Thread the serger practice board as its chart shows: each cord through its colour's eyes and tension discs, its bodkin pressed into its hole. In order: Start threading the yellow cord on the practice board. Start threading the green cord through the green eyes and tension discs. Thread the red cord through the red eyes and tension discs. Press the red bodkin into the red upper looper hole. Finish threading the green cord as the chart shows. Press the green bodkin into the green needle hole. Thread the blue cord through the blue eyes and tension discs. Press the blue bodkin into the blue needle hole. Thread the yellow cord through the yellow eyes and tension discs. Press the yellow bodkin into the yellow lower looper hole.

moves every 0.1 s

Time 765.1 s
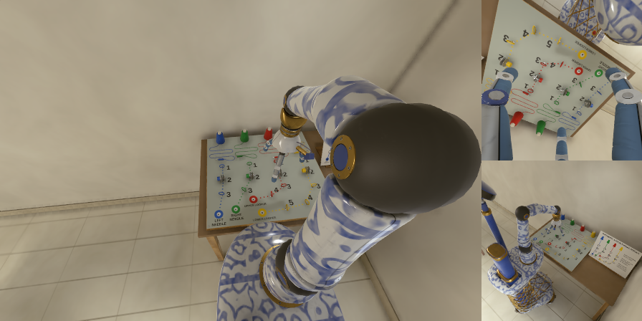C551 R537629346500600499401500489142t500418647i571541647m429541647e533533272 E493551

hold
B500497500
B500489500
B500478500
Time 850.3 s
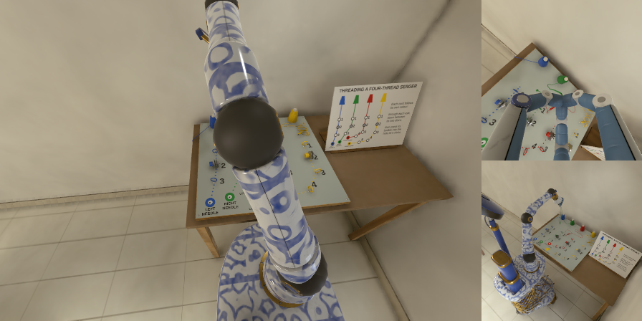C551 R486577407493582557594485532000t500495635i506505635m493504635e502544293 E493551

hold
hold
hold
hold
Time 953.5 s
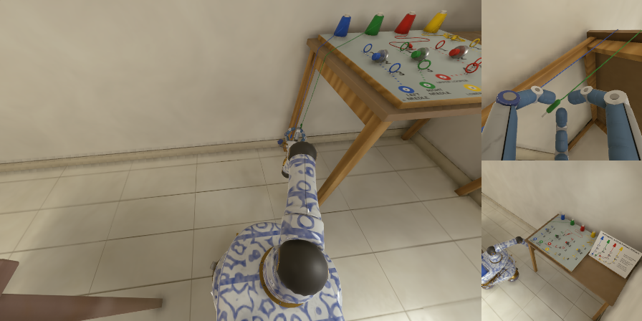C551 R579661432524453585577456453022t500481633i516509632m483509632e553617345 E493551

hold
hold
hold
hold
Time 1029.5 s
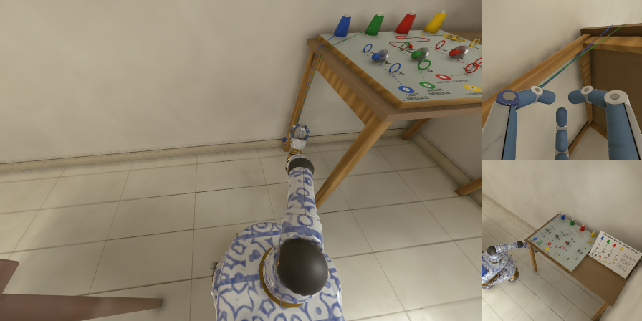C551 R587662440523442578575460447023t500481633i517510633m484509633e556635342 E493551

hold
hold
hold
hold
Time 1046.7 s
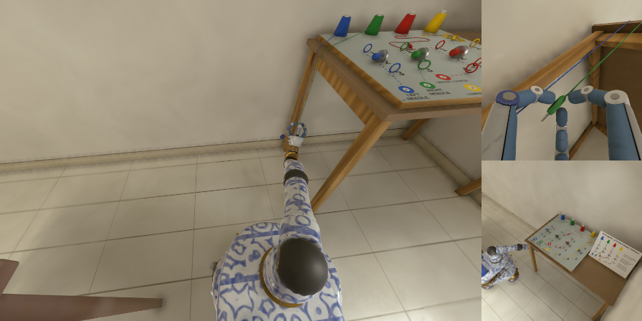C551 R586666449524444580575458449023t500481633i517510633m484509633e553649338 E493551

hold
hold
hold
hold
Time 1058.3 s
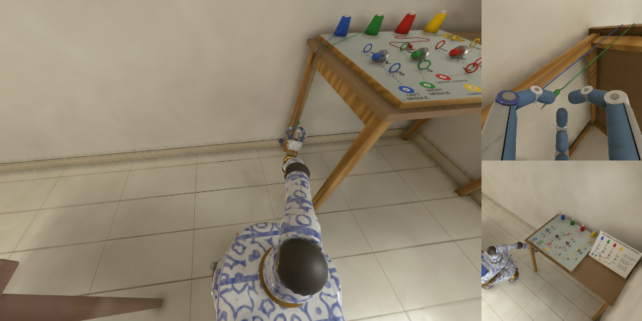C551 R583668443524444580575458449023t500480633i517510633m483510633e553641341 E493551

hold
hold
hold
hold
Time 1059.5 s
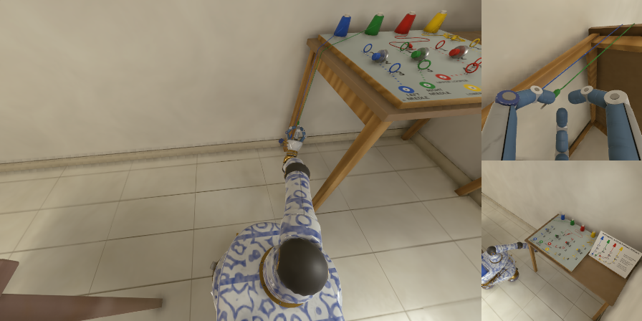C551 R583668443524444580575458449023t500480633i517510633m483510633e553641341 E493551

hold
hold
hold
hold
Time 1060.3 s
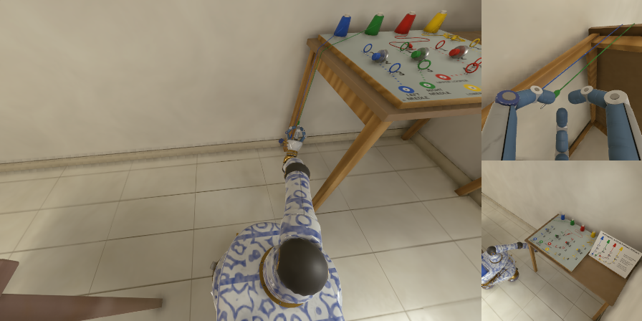C551 R583668443524444580575458449023t500480633i517510633m483510633e553641341 E493551

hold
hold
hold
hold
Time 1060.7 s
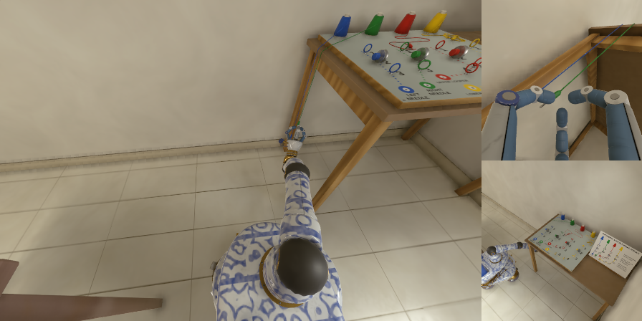C551 R583668443524444580575458449023t500480633i517510633m483510633e553641341 E493551

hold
R497499500
R495498500
R494497500
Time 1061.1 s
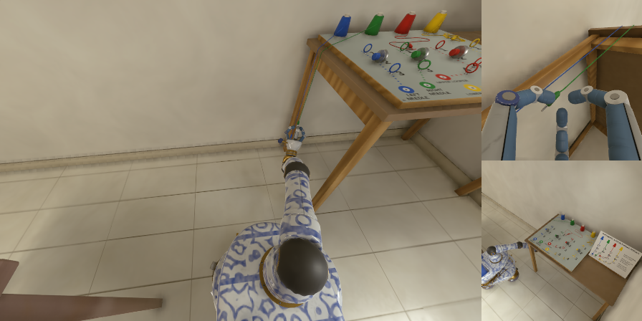C551 R582667443524444580575458449023t500480633i517510633m483510633e553641341 E493551

R494498500
R494498500
R494497500
R494497500
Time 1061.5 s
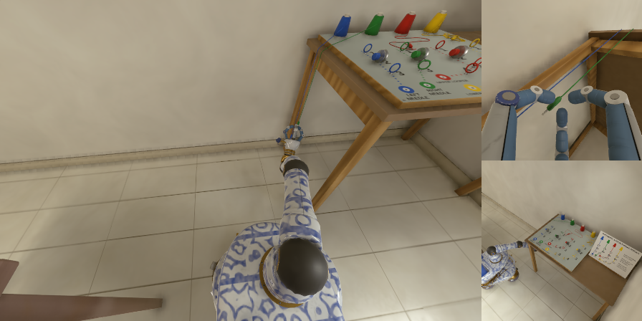C551 R579666443524444580575458449023t500480633i517510633m483510633e552638342 E493551

R494497500
hold
hold
hold
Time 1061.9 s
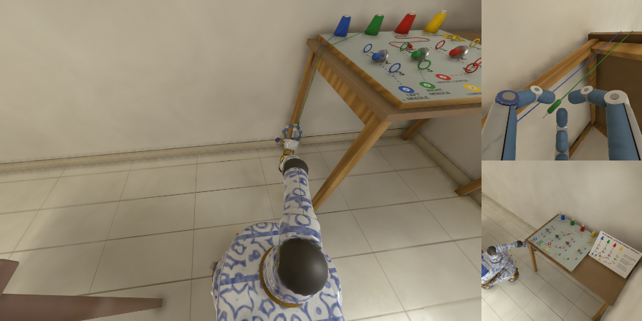C551 R578666443524444580575458449023t500480633i517510633m483510633e551637343 E493551

hold
hold
hold
hold
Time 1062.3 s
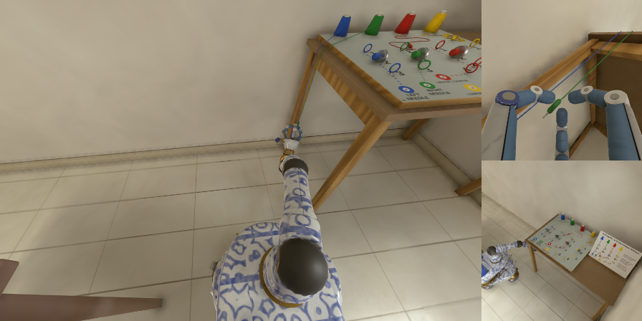C551 R578666443524444580575458449023t500480633i517510633m483510633e551637343 E493551

hold
hold
hold
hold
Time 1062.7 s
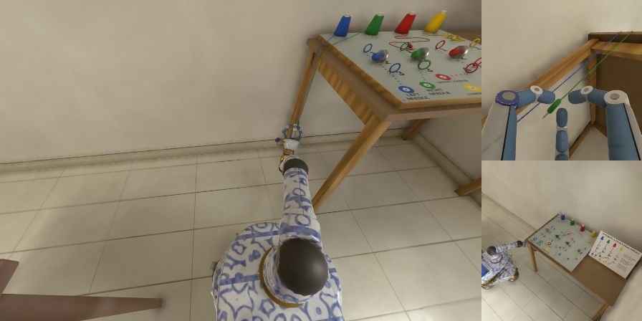C551 R578666443524444580575458449023t500480633i517510633m483510633e551637343 E493551

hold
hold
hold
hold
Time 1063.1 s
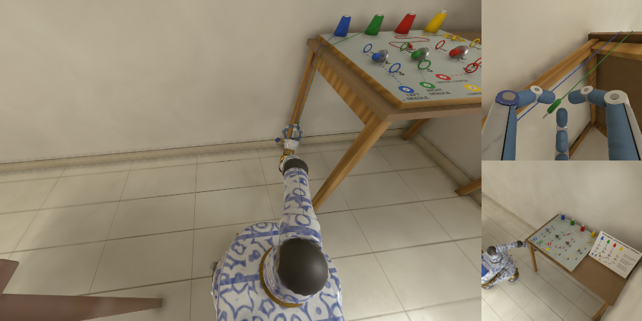C551 R578666443524444580575458449023t500480633i517510633m483510633e551637343 E493551

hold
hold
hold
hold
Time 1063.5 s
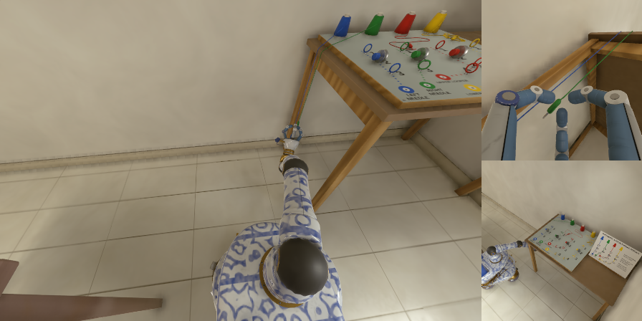C551 R578666443524444580575458449023t500480633i517510633m483510633e551637343 E493551

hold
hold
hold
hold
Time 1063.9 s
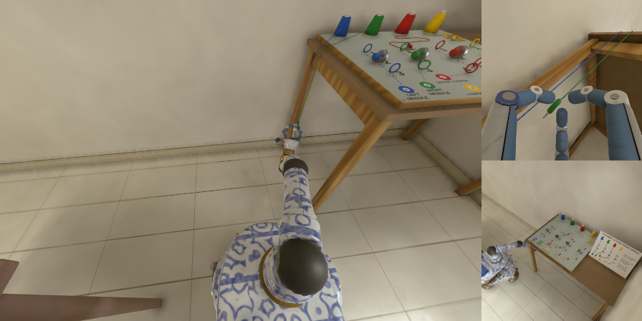C551 R578666443524444580575458449023t500480633i517510633m483510633e551637343 E493551

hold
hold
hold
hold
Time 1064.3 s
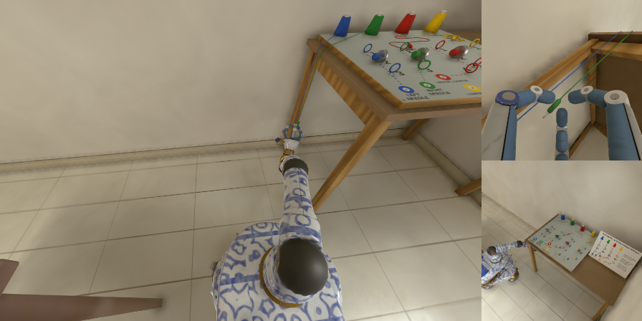C551 R578666443524444580575458449023t500480633i517510633m483510633e551637343 E493551

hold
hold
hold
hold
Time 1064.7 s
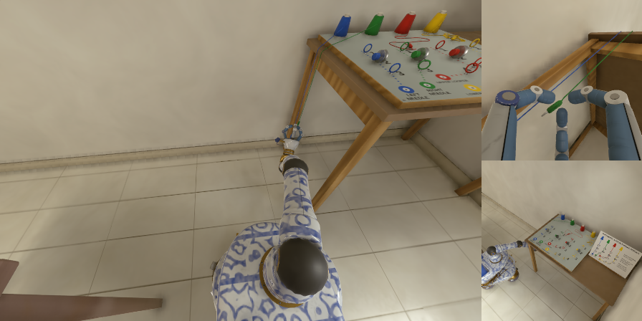C551 R578666443524444580575458449023t500480633i517510633m483510633e551637343 E493551

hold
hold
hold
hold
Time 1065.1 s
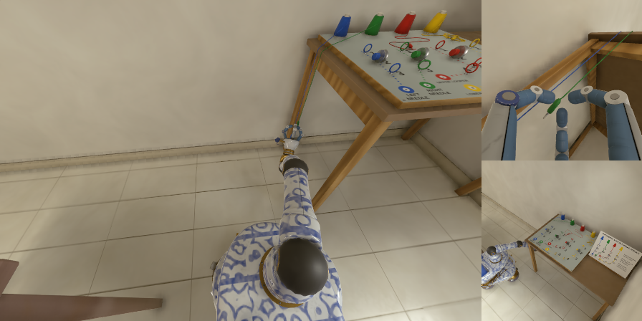C551 R578666443524444580575458449023t500480633i517510633m483510633e551637343 E493551

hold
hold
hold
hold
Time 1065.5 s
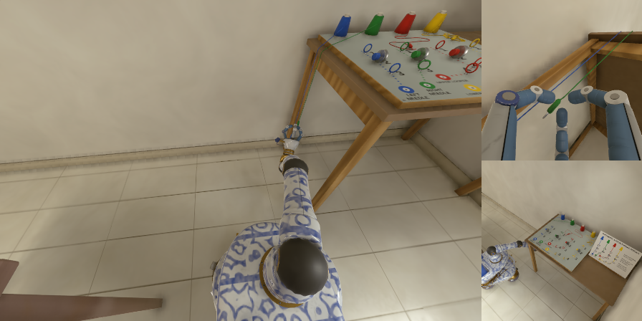C551 R578666443524444580575458449023t500480633i517510633m483510633e551637343 E493551

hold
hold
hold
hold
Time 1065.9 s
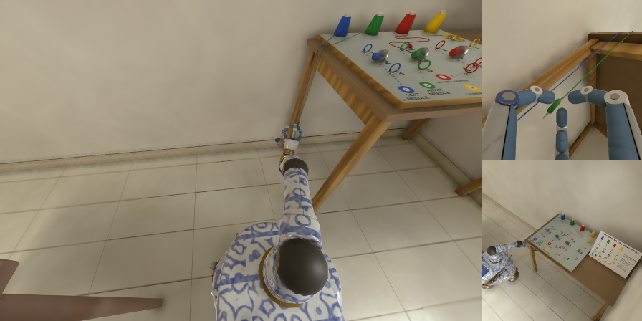C551 R578666443524444580575458449023t500480633i517510633m483510633e551637343 E493551

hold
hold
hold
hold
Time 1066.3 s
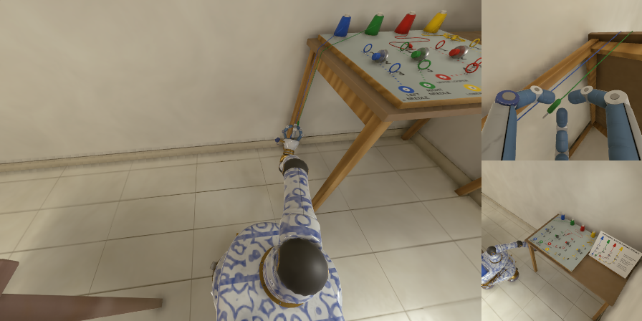C551 R578666443524444580575458449023t500480633i517510633m483510633e551637343 E493551

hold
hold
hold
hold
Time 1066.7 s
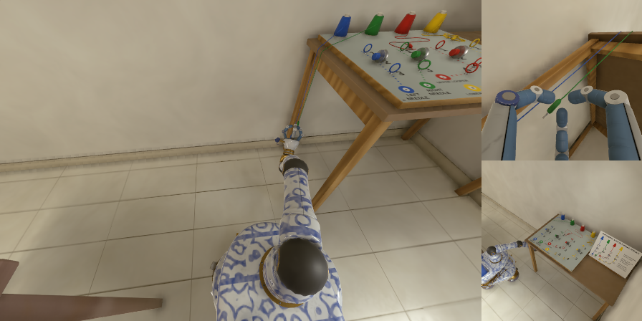C551 R578666443524444580575458449023t500480633i517510633m483510633e551637343 E493551

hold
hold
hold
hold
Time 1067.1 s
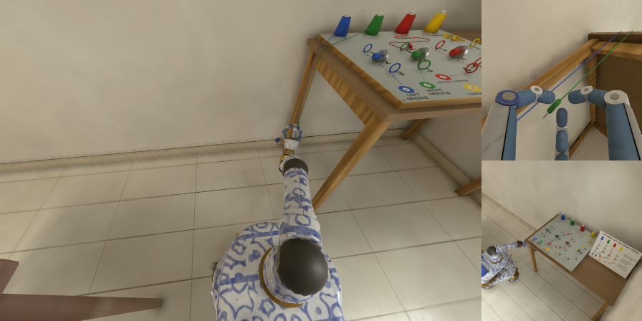C551 R578666443524444580575458449023t500480633i517510633m483510633e551637343 E493551

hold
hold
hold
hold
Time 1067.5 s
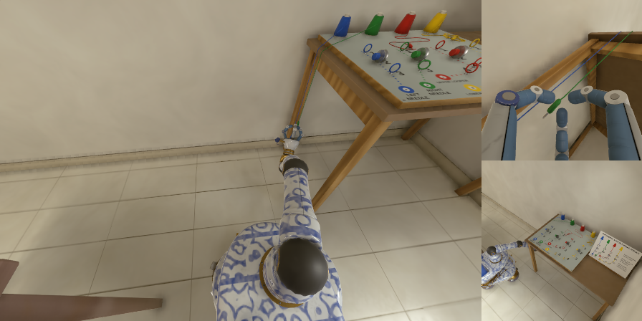C551 R578666443524444580575458449023t500480633i517510633m483510633e551637343 E493551

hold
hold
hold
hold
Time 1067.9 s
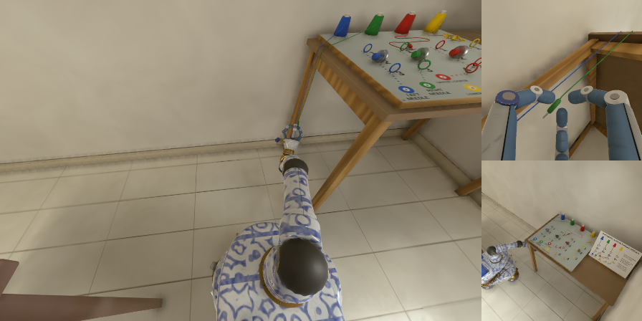C551 R578666443524444580575458449023t500480633i517510633m483510633e551637343 E493551

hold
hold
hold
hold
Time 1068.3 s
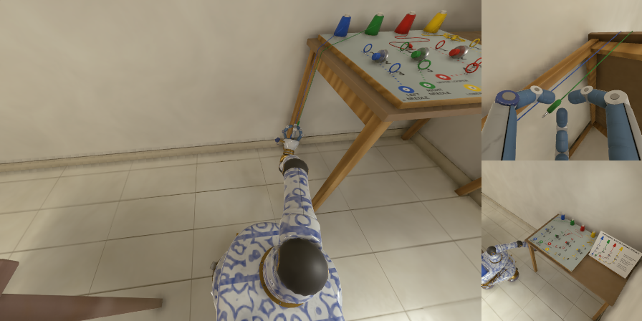C551 R578666443524444580575458449023t500480633i517510633m483510633e551637343 E493551

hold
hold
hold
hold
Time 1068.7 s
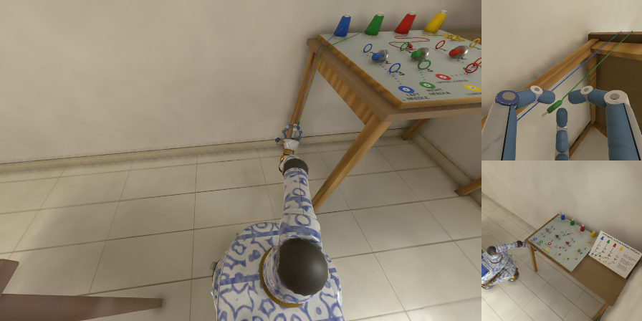C551 R578666443524444580575458449023t500480633i517510633m483510633e551637343 E493551

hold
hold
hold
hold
